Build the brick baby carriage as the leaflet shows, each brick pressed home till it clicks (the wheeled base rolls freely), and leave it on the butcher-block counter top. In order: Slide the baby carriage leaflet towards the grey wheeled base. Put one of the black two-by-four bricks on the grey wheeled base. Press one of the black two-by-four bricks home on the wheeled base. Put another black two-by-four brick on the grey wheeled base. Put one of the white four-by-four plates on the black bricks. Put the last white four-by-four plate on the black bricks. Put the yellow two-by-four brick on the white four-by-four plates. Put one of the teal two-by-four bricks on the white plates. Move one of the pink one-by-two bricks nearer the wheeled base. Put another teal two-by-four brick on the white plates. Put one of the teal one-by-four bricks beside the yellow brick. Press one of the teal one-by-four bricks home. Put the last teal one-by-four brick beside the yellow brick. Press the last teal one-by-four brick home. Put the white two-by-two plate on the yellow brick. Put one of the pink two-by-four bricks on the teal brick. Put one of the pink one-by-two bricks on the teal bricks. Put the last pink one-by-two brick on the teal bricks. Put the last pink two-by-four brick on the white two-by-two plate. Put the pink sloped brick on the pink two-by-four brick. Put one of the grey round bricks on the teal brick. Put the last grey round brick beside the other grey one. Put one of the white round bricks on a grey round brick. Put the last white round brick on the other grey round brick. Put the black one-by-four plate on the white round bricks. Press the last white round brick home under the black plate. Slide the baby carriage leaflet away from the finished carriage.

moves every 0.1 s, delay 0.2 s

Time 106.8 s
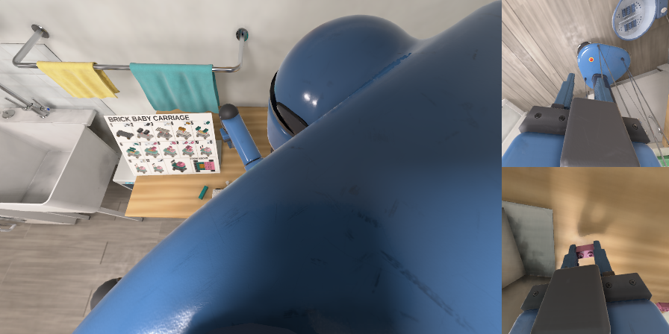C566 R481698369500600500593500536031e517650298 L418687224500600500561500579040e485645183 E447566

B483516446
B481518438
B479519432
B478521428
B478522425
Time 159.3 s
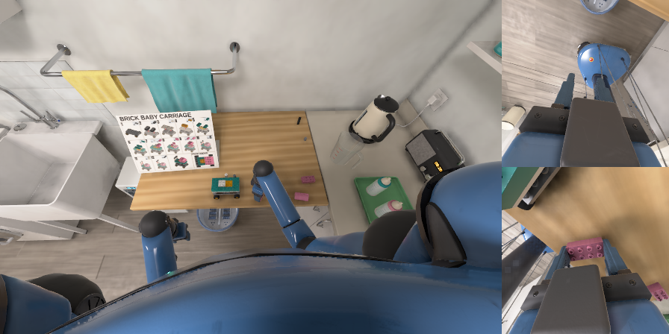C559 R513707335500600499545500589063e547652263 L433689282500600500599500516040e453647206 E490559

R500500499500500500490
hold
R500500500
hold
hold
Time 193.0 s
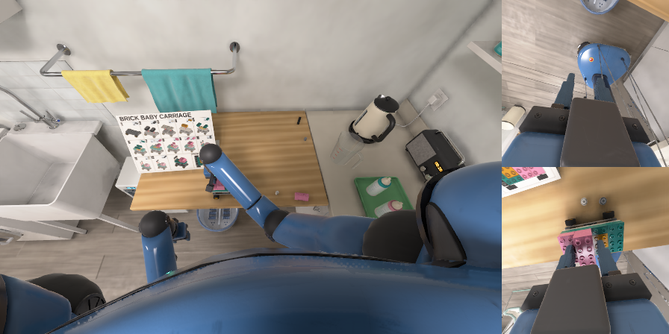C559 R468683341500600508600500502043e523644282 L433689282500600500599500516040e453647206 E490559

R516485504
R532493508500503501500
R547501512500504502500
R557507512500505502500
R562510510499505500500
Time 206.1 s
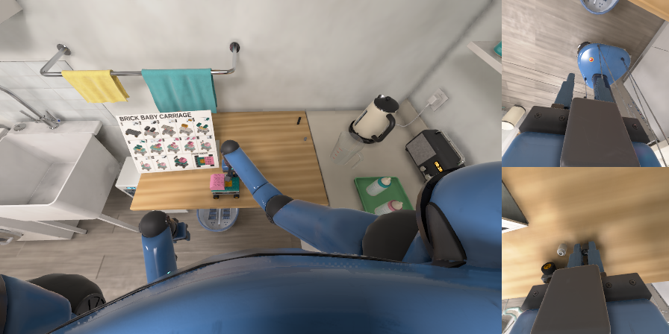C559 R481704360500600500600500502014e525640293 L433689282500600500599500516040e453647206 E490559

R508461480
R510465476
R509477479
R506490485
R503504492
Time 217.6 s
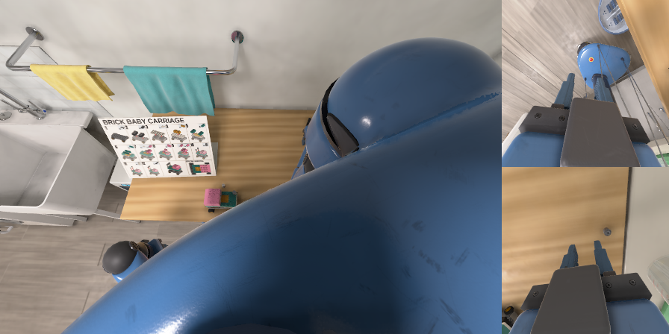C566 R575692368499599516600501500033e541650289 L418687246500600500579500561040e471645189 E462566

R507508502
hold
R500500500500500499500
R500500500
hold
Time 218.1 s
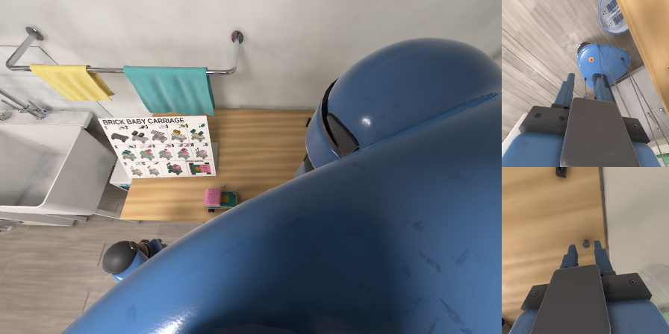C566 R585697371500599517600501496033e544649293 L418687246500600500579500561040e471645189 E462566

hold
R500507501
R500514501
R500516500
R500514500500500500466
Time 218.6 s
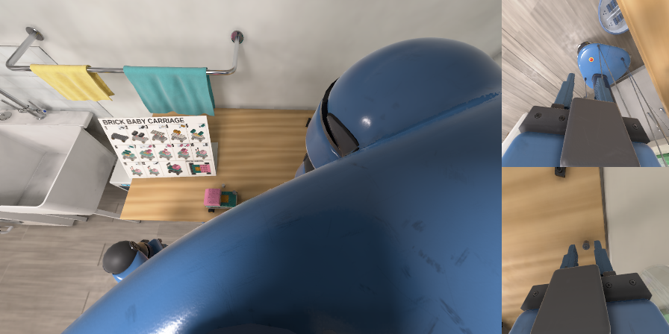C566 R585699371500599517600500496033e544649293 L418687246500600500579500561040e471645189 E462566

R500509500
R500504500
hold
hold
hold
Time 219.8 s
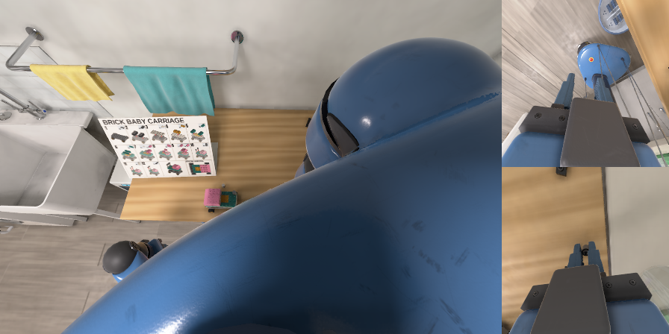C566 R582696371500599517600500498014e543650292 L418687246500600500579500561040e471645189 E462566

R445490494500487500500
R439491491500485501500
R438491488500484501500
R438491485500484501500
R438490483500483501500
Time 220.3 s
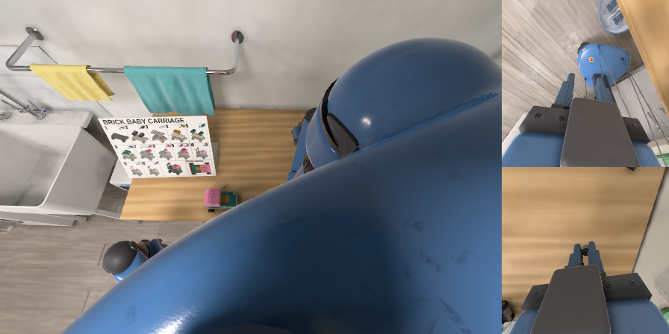C566 R557691368497598517598499520014e537651284 L418687246500600500579500561040e471645189 E462566

R440490480499481501500
R441490477499480501500
R442490473500480501500
R443490469500479501500
R447490463499478501500
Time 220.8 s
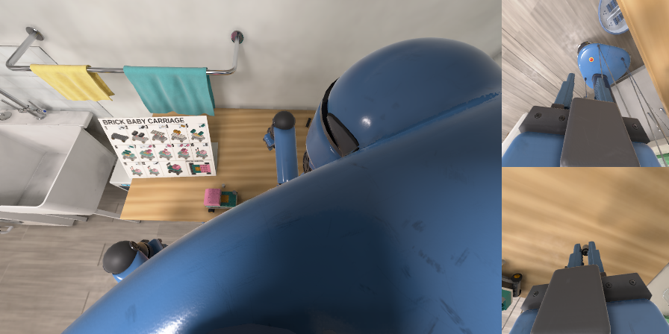C566 R523685357492599515585499552014e535651274 L418687246500600500579500561040e471645189 E462566

R451490458499478501500
R456491453500477501500
R461491449499476501500
R467491445499476501500
R473492441499476501500
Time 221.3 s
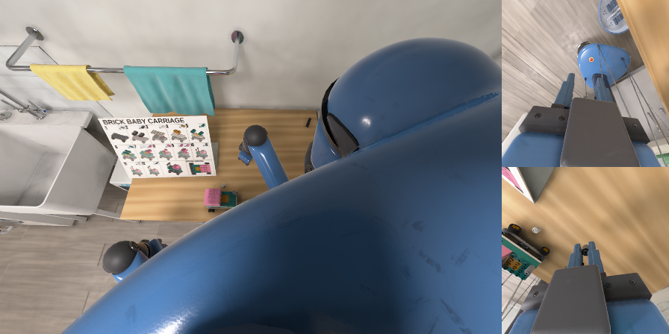C566 R494679332487599510553499585014e544650265 L418687246500600500579500561040e471645189 E462566

R480495438499477501500
R487499438499478501500
R493503444499481501500
R497507453498484500500
R499512469498489500500
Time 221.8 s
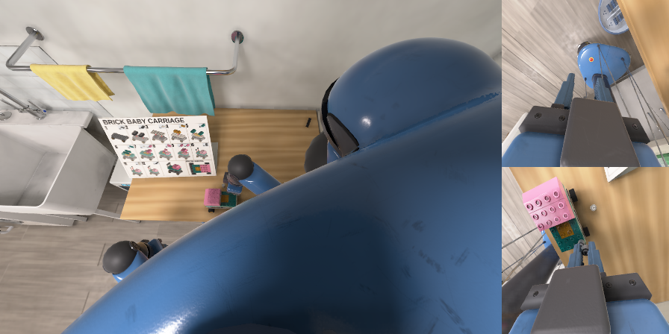C566 R484677303483599504517499598014e558647264 L418687246500600500579500561040e471645189 E462566

R499515484499495500500
R499510493
R499503498500499500500
hold
R500500500
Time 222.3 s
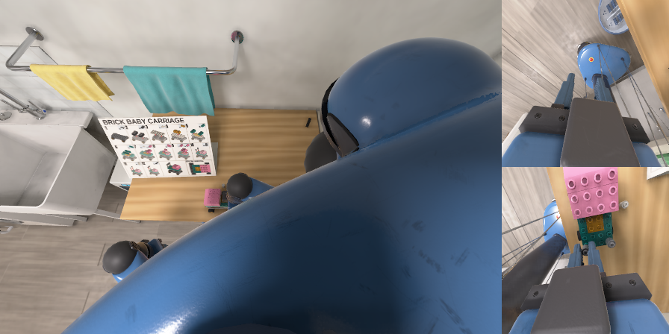C566 R483682291483599501504500600014e567645268 L418687246500600500579500561040e471645189 E462566

hold
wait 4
R500501500
R500503500
R500503501
R500503501
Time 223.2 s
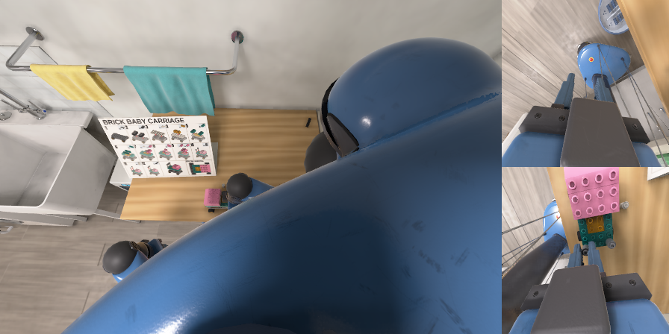C566 R483683291483599501503500600014e567645268 L418687246500600500579500561040e471645189 E462566

R499502500
R500502500
R500501500
R500501500
R500502500
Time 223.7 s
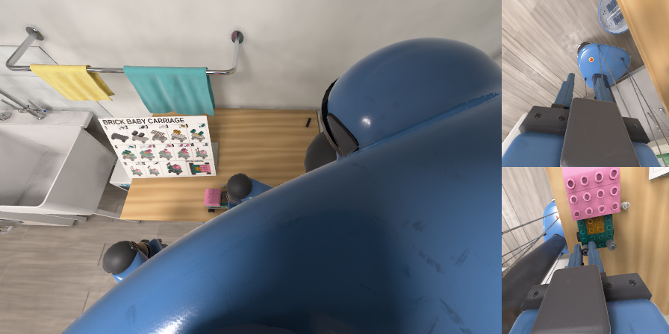C566 R483684291483599501503500600014e567645268 L418687246500600500579500561040e471645189 E462566

R500503500
hold
R501504500
R501505500
R500500500500500500500
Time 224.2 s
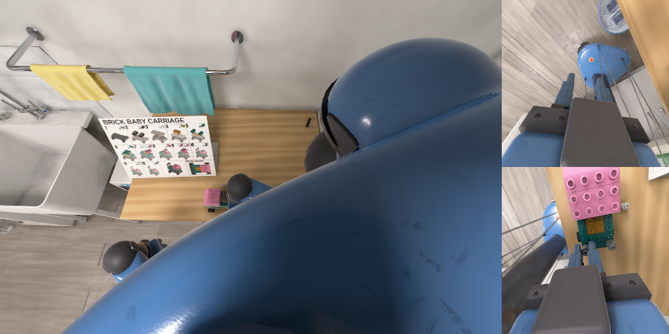C566 R483684291483598501503500600014e567645268 L418687246500600500579500561040e471645189 E462566

hold
hold
hold
hold
hold
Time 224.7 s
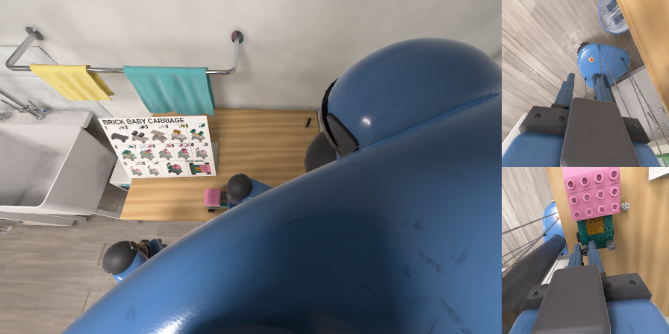C566 R483684291483598501503500600014e567645268 L418687246500600500579500561040e471645189 E462566

R501499500499501500500
R501498500499501499500
R501498500
R500498500
hold
R500499500501500501500
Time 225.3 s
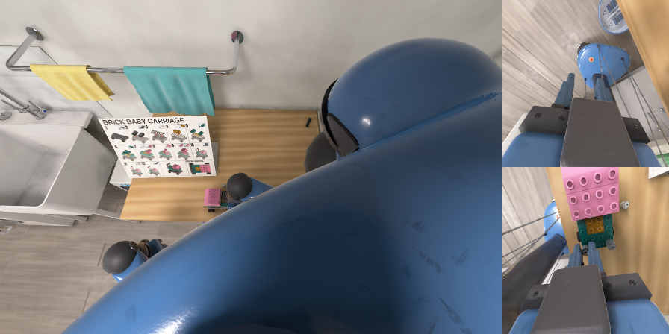C566 R483683291483599500504500600014e567645268 L418687246500600500579500561040e471645189 E462566

hold
R500500500500500500500
hold
hold
hold
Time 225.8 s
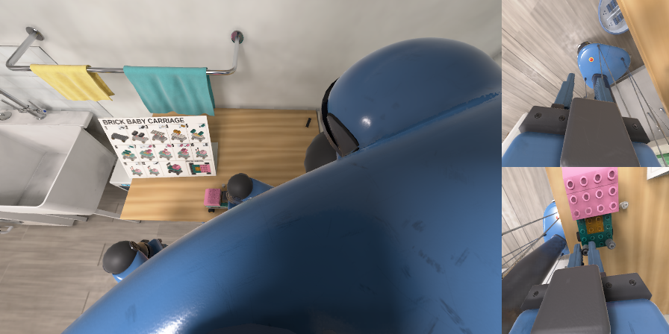C566 R483683291483599501504500600014e567645268 L418687246500600500579500561040e471645189 E462566

hold
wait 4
R500502500
R500503499
hold
R500501500
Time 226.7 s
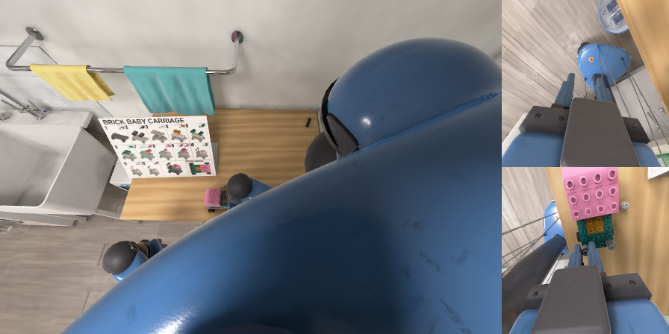C566 R483684291483599501504500600014e567645268 L418687246500600500579500561040e471645189 E462566

R500502500
hold
R501503500
R501504500
R500500500
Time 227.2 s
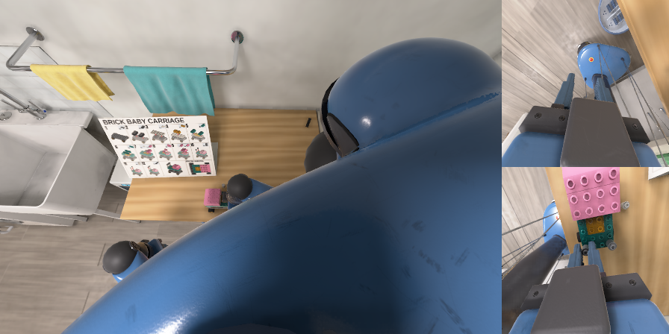C566 R483684291483598501504499600014e567645268 L418687246500600500579500561040e471645189 E462566

hold
hold
hold
hold
hold
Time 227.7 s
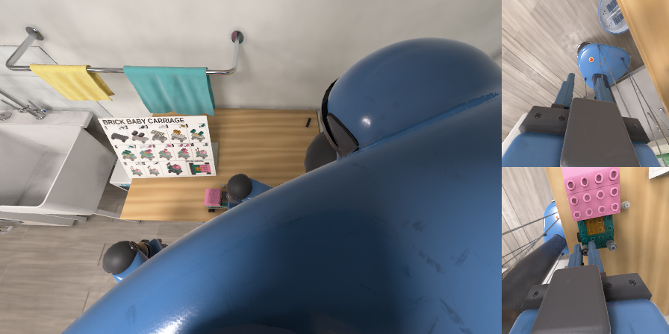C566 R483684291483599501504500600014e567645268 L418687246500600500579500561040e471645189 E462566

R501499501
hold
R500498500
R500498500
hold
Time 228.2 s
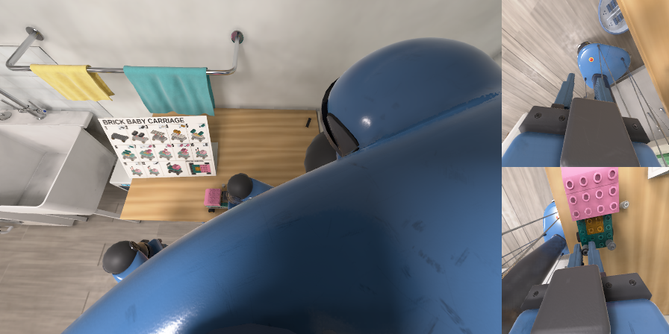C566 R483684291483599501504500600014e567645268 L418687246500600500579500561040e471645189 E462566

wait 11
R501501500
R501502500
R500502500
R500502500
hold
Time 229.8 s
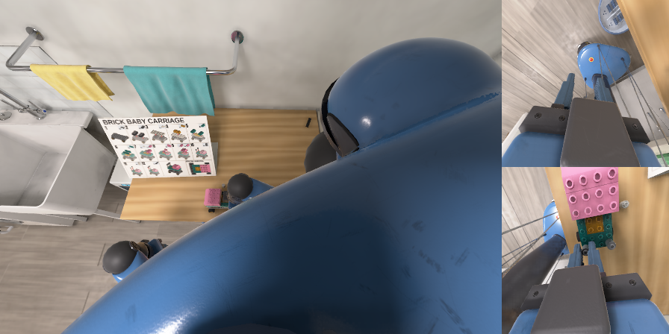C566 R483684291483599501504500600014e568645268 L418687246500600500579500561040e471645189 E462566

R500502500
R500503500
R500500500
hold
hold
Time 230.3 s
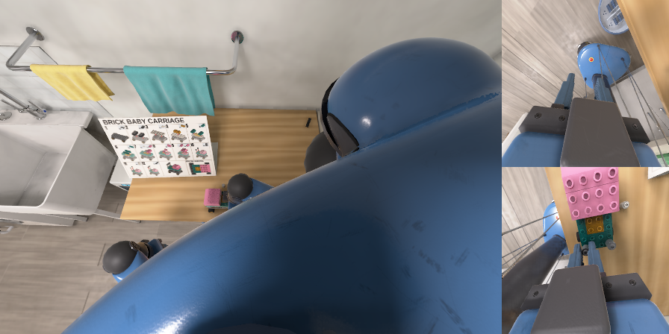C566 R483684291483598501504500600014e567645268 L418687246500600500579500561040e471645189 E462566

hold
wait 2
R501499500
hold
R500498500
R499498500
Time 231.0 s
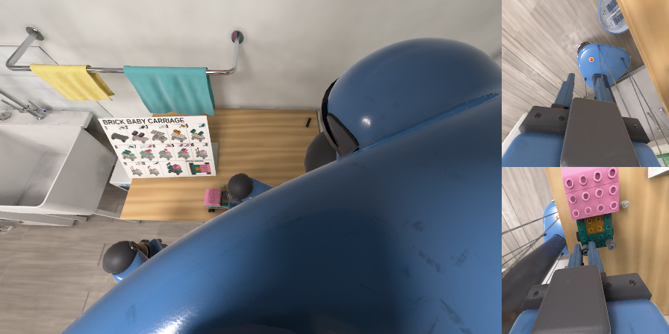C566 R483684291483599501504500600014e568645268 L418687246500600500579500561040e471645189 E462566

hold
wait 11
R500501500
R500502500
R500502500
hold
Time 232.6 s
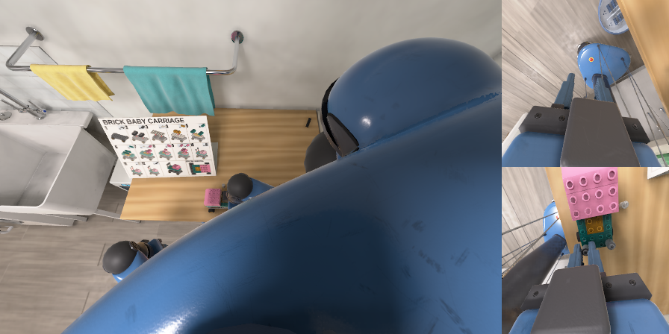C566 R483683291483599501504500600014e567645268 L418687246500600500579500561040e471645189 E462566

R500502500
hold
R501503500
hold
R500500500
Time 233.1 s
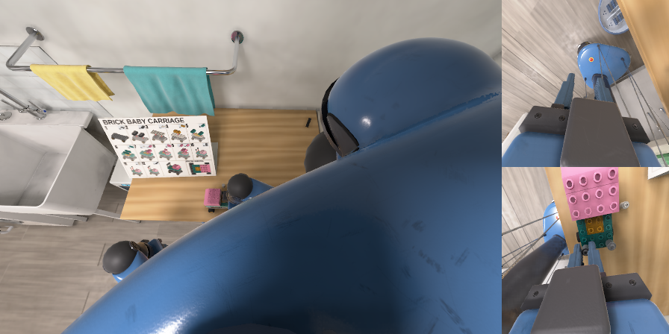C566 R483684291483598501504500600014e567645268 L418687246500600500579500561040e471645189 E462566

hold
hold
hold
hold
hold
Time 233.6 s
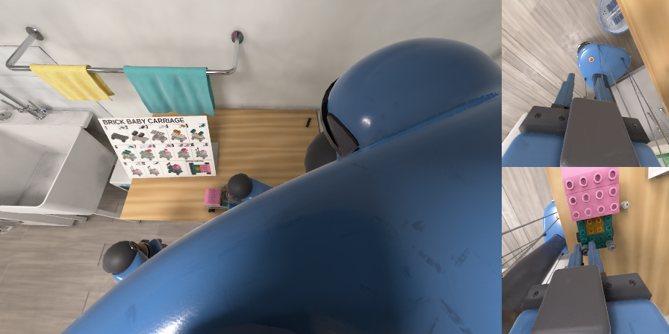C566 R483684291483599501504500600014e567645268 L418687246500600500579500561040e471645189 E462566

R501499500
R501498500
R500498500
hold
R500499500
R500499500
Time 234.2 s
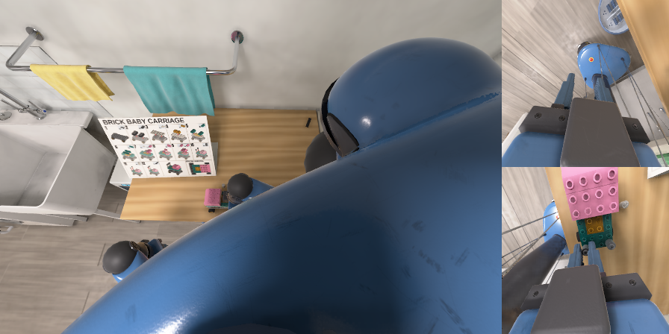C566 R483683291483599501504500600014e567645268 L418687246500600500579500561040e471645189 E462566

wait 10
R500502500
R501502500500499500500
R501502500
hold
R500502500
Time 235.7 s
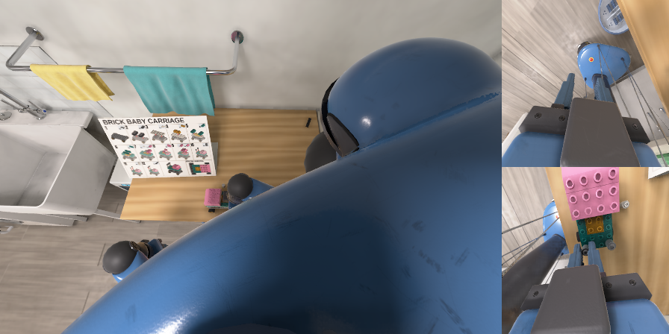C566 R483684291483599501503500600014e568645268 L418687246500600500579500561040e471645189 E462566

hold
R500503500
R500504500
R500500500
hold
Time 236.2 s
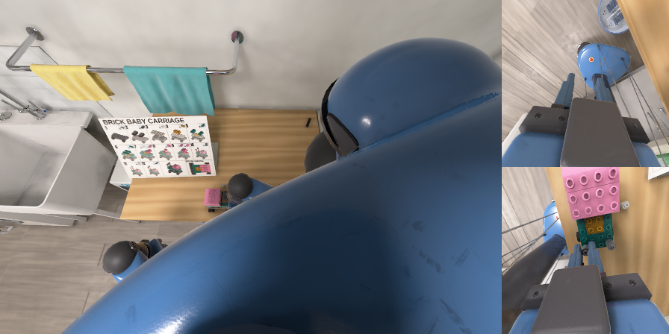C566 R483684291483598501503500600014e568645268 L418687246500600500579500561040e471645189 E462566

hold
hold
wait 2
R501499500500501500500
hold
R500498499
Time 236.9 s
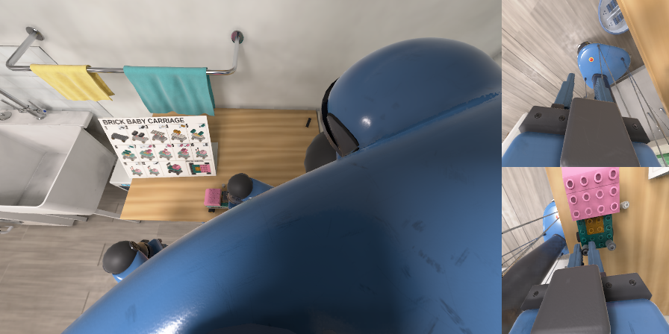C566 R483684291483599501503500600014e567645268 L418687246500600500579500561040e471645189 E462566

R499498499
hold
hold
hold
hold
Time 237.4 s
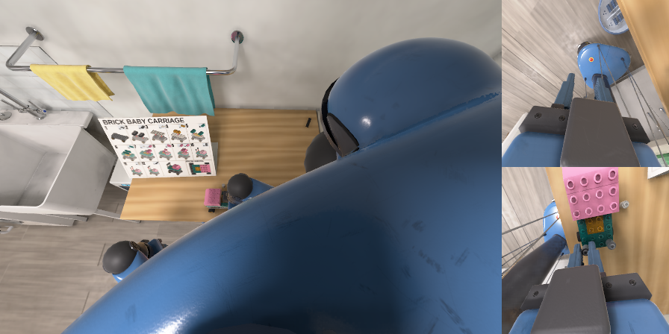C566 R483683291483599501504500600014e567645268 L418687246500600500579500561040e471645189 E462566

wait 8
R500501501
R500502501
R500502500
R500502500
R501502500
R500500500
R500500500
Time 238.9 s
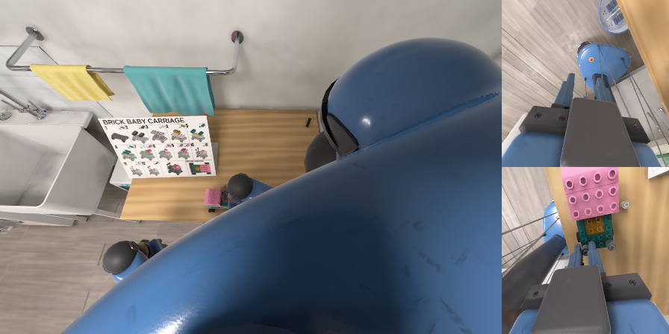C566 R483684291483599501504500600014e567645268 L418687246500600500579500561040e471645189 E462566

hold
hold
hold
hold
hold
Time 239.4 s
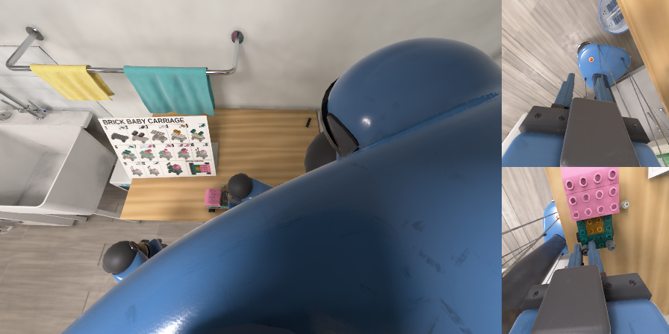C566 R483684291483599501504500600014e567645268 L418687246500600500579500561040e471645189 E462566

R501499500
R501498500
R500498499
R500498499
hold
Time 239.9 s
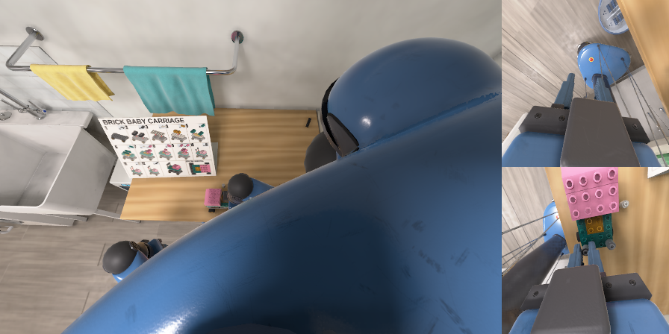C566 R483684291483599501504500600014e568645268 L418687246500600500579500561040e471645189 E462566

hold
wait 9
R499501500
hold
R499501500
hold
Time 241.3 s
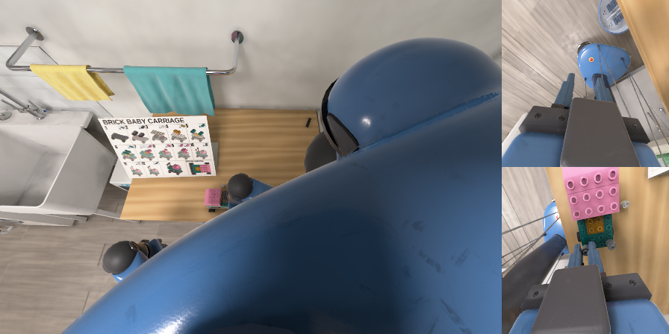C566 R483683291483599501504500600014e567645268 L418687246500600500579500561040e471645189 E462566

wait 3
R501500500
hold
R501501500
hold
R500501500
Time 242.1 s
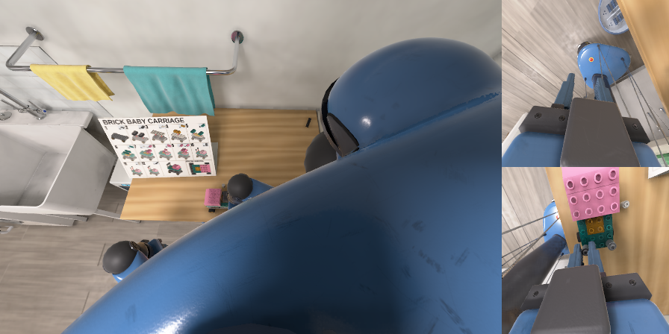C566 R483684291483599501504500600014e568645268 L418687246500600500579500561040e471645189 E462566

R500502500
R500503500
hold
R500500500500500500500
hold
